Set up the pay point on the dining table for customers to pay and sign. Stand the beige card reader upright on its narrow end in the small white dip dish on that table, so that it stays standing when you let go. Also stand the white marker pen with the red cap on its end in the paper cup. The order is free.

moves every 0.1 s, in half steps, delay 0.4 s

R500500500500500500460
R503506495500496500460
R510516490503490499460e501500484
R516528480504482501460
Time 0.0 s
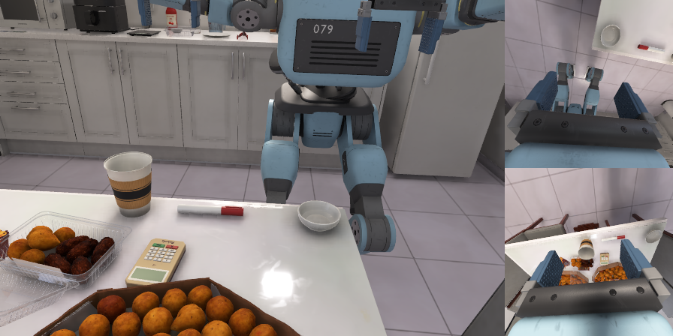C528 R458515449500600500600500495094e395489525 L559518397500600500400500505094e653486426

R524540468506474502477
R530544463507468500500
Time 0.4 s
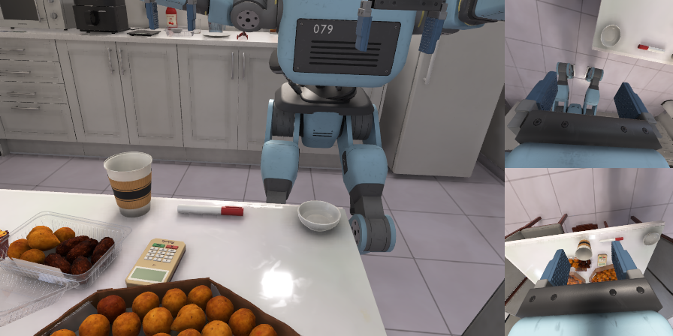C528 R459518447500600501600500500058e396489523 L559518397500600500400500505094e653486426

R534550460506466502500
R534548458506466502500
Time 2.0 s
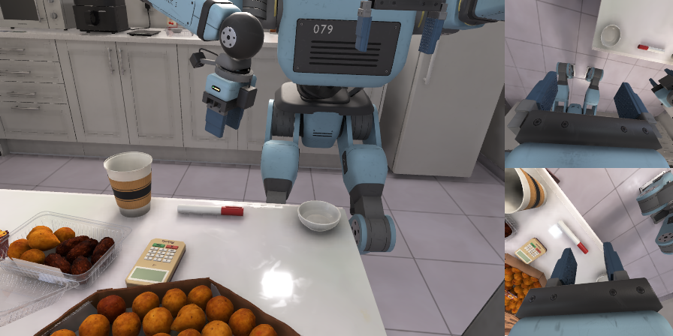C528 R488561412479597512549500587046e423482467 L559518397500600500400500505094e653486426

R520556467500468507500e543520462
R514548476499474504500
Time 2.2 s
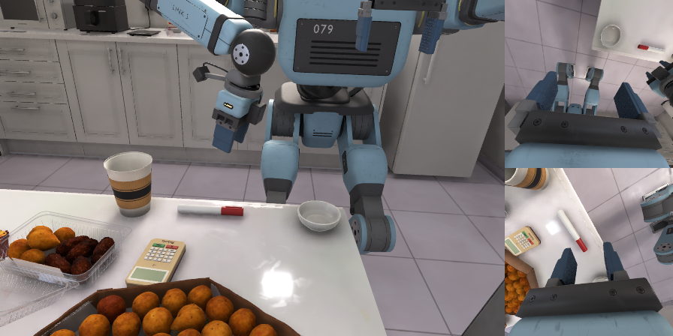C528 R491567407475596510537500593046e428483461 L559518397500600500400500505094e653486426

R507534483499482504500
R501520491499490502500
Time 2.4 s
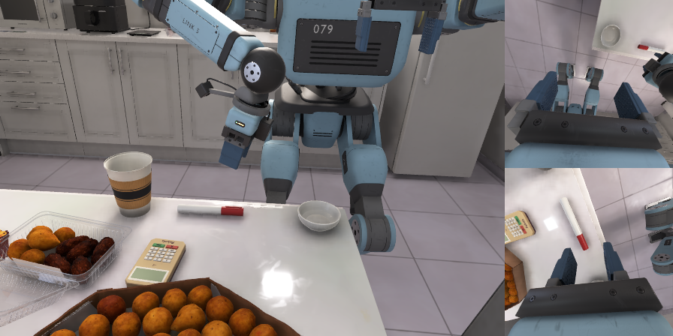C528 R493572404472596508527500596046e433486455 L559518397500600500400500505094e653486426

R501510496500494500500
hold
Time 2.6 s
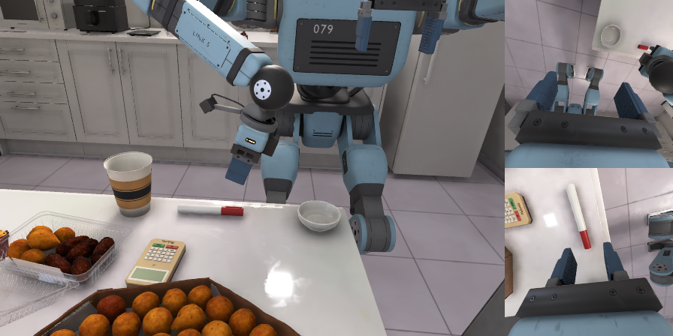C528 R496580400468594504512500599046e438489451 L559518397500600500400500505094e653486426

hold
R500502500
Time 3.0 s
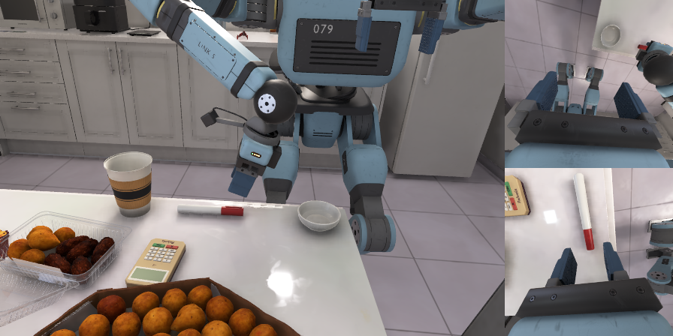C528 R496584398466594502505500600046e441491448 L559518397500600500400500505094e653486426

R493552500e495548497
R490558500499502502500e490552500
R490548500e496540499
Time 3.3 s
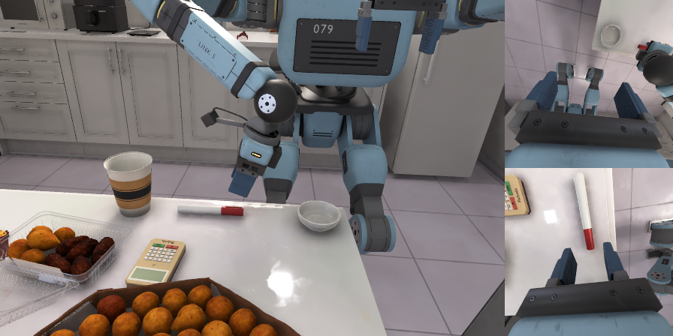C528 R496584398466594502505500600046e441491448 L559518397500600500400500505094e653486426

R496530499e502522497
R497514501e500504500
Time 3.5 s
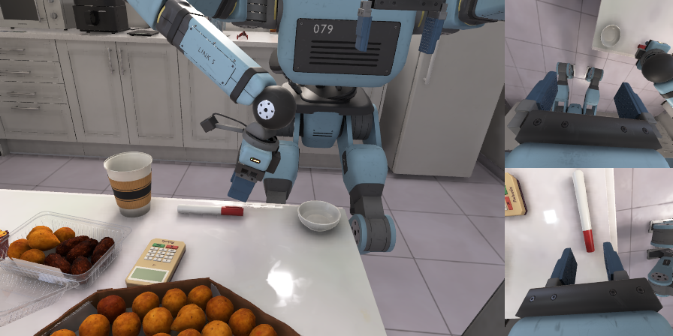C528 R496588398466594502505500600046e442494448 L559518397500600500400500505094e653486425

hold
hold
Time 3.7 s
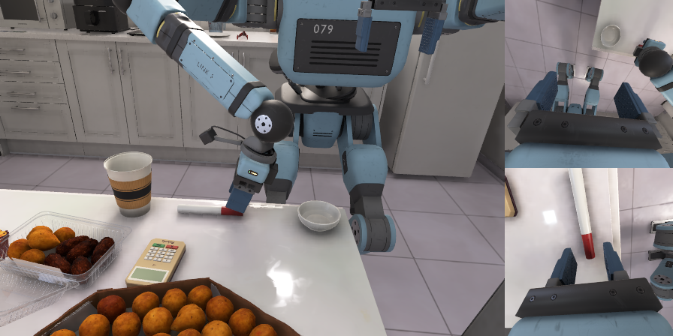C528 R494594398466594502505500600046e441500448 L559518397500600500400500505094e653486426

hold
R500500500500500500460
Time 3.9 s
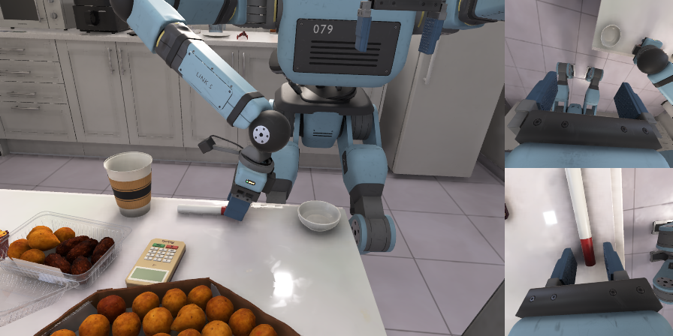C528 R494598398465594502505500600046e441503447 L558518397500600500400500505094e653486425

R500500500500500500460
R500500500500500500460
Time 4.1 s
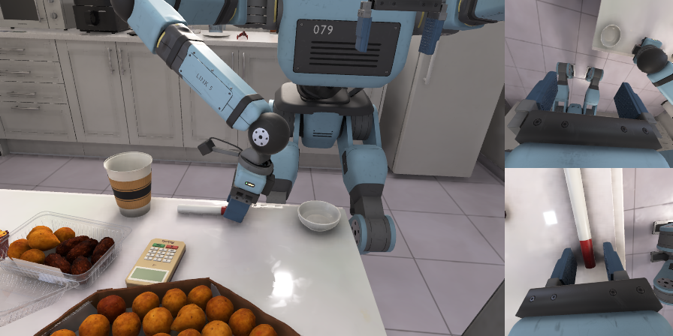C528 R494599398465594501505500600046e441503447 L559518397500600500400500505094e653487426

R500500500500500500473
hold
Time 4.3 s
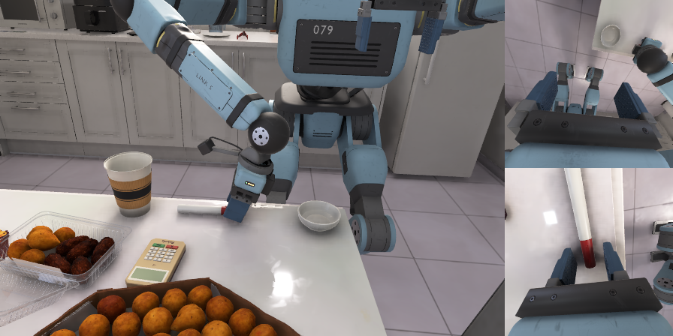C528 R494598398466594501505501600046e441502447 L559518397500600500400500505094e653486426

hold
R500498500
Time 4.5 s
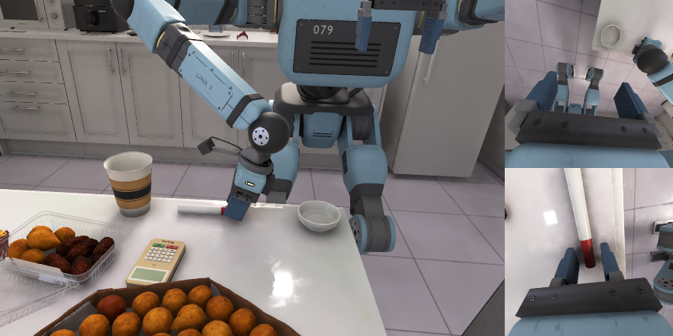C528 R494598398466594501505501600027e441502447 L559518397500600500400500505094e653486426

R500482500501498496500
R500464500500498490500
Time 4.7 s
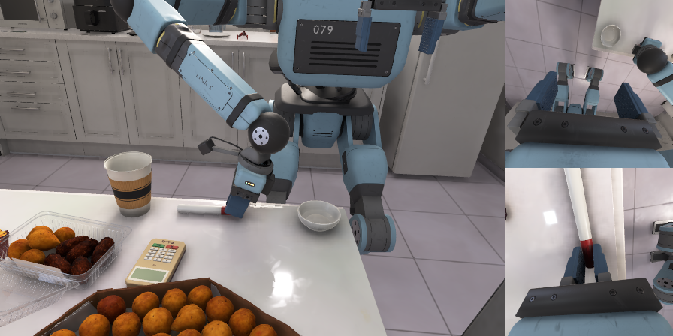C528 R494598398466594501505501600017e441502447 L559518397500600500400500505094e653486426

R497450501500496483500
R497442501499494473500
R493436500500494468500
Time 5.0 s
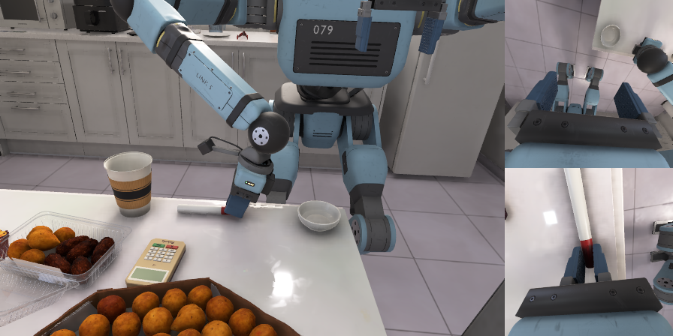C528 R494598398466594501505501600017e441502447 L559518397500600500400500505094e653486426

R490434500501492467500e447484549
R487434501499492466500e447486553
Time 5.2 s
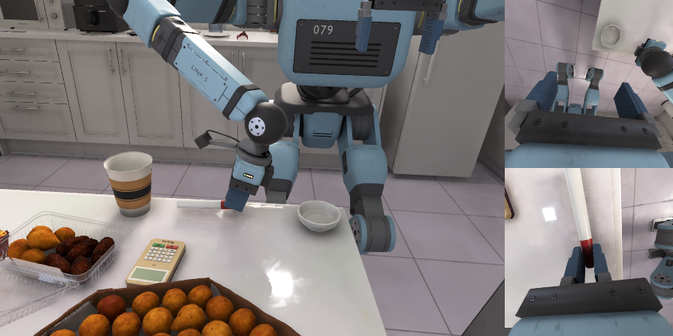C528 R494593398471596501504500600017e438501449 L559518397500600500400500505094e653486426

R483436503499492466500e447496556
R477438501502492465500e454500553
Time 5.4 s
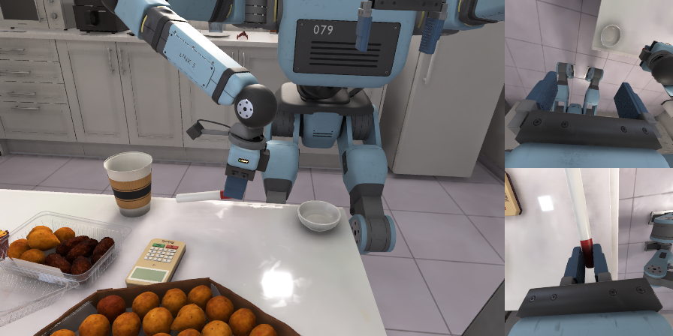C528 R493586398482598500502500600017e433499454 L559518397500600500400500505094e653486426

R474438502504492466500
R471440504504492466500
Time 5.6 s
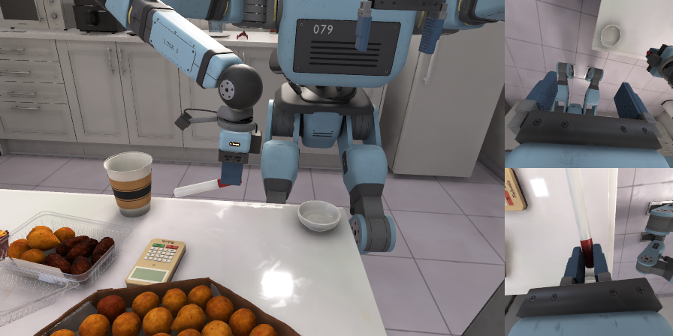C528 R492579398495600500498500600017e427497459 L559518397500600500400500505094e653486426

R466444504504492466500
R462448503504494466500
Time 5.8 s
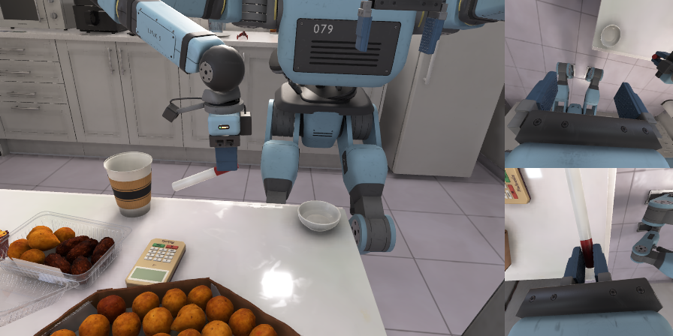C528 R490572398508600500495501600017e421497465 L559518397500600500400500505094e653486425

R459450503504494466500
R455452506504492466500
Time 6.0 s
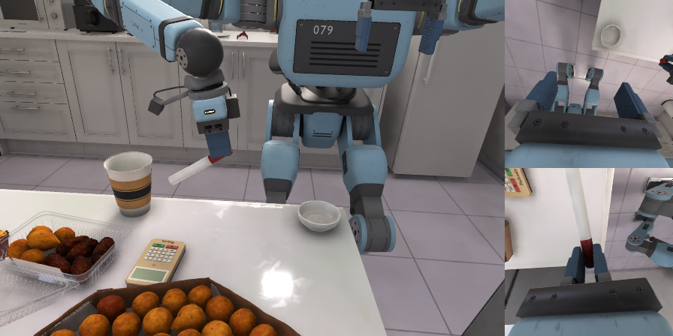C528 R487565398521598502492500600017e416497471 L559518397500600500400500505094e653487426

R449456507504492466500e479506539
R447462507505492467500
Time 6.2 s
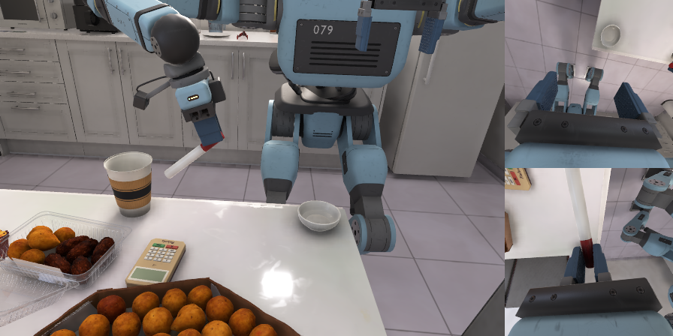C528 R483558399533594504489500599017e412498477 L559518397500600500400500505094e653486426

R445466506506492466500
R442472507508492467500
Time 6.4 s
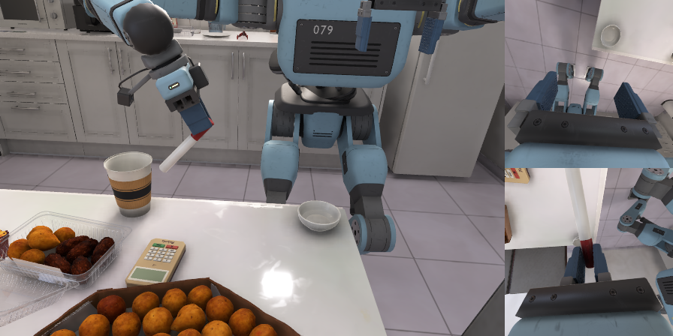C528 R478553399545589506487500599017e408500482 L559518397500600500400500505094e653486426

R439476507508492467500
R441482505507494468500
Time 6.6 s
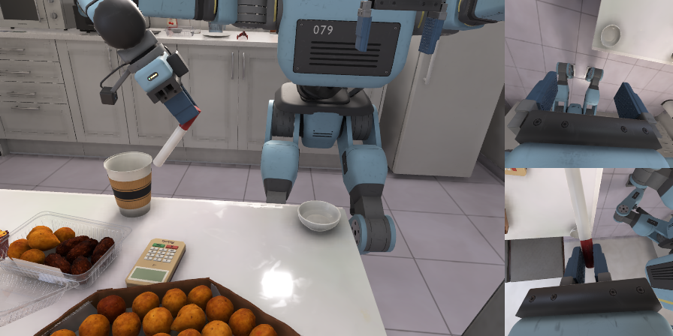C528 R472548400556582509484501599017e406501486 L559518397500600500400500505094e653487426

R443490505508494471500
R453496504506494477500e501508498
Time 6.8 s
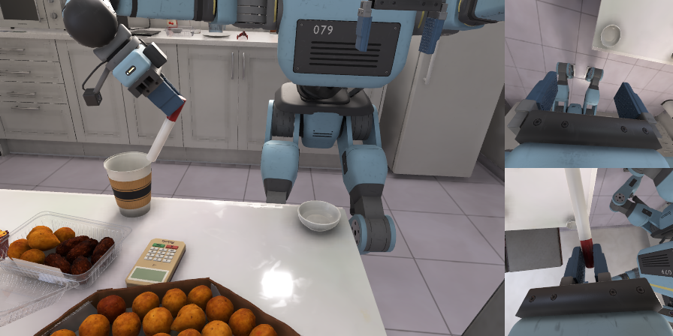C528 R466544401566574513481500598017e404503489 L559518397500600500400500505094e653487426

R466500504503496485500e500502500
R483502503
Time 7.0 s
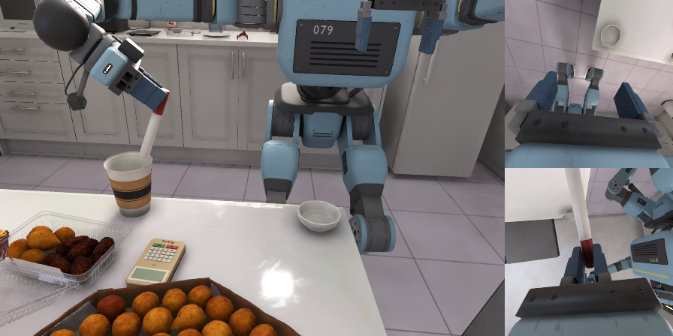C528 R459542401575564517478500598017e403505491 L559518397500600500400500505094e653487426

hold
hold
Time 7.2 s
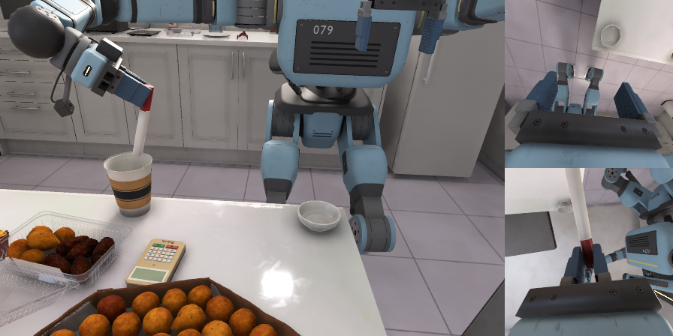C528 R453541402581555520476500597017e403507491 L559518397500600500400500505094e653487426

R498516499
R498538499
